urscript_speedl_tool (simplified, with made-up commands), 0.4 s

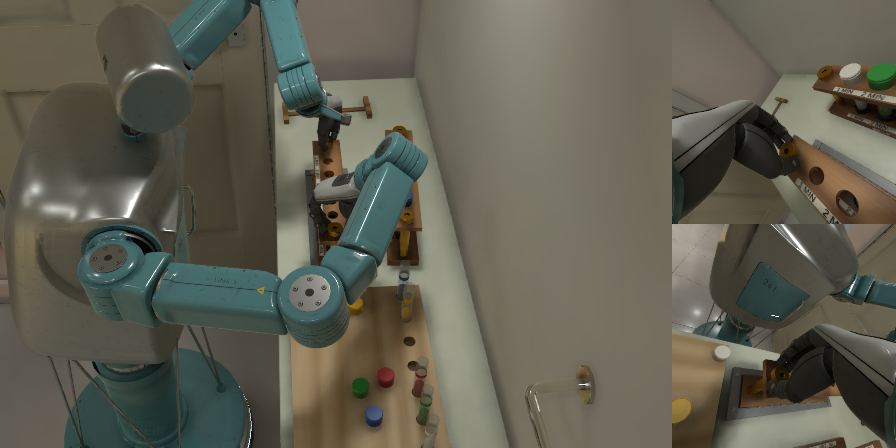R 1 943 908, -1 100 1, -88 -1 47, 23, tips 16 28 124, 21 65 125, 4 66 125. L -11 942 1157, 0 100 0, -31 0 -95, 22, tips 14 -28 124, 21 -65 126, 4 -66 125. Base. Camera 1066, 0 72 70, 100 0 0

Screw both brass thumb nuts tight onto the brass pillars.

right: speedl(in_tool([0.000, 0.003, 0.001, 0.01, 0.01, 1.64]), a=5)
right: rq_move(241)
right: set_thumb([0.002, 0.022, -0.007])
right: set_index([-0.001, -0.014, -0.005])
right: set_middle([-0.001, -0.007, -0.002])
left: speedl(in_tool([0.000, 0.000, 0.001, 0.00, 0.00, 1.64]), a=5)
left: rq_move(240)
left: set_thumb([0.000, -0.003, 0.001])
left: set_index([0.001, 0.003, 0.000])
left: set_middle([0.000, 0.004, -0.001])
set_base([0.000, 0.000, 0.000])
